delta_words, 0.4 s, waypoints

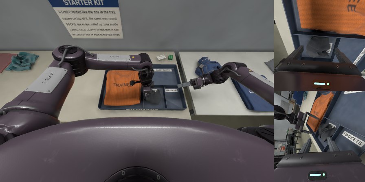R 286 535 309, -88 48 0, 41 75 51, 56. L 77 603 300, 15 99 1, 2 -1 100, 110. Base. Head 0 63. Camera 710, 0 89 45, 100 0 0

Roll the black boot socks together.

R left 8 down 1 away 5 tipaway 23 ccw 11 tipleft 7 close 7 L right 1 down 13 away 1 B500500500 E500500
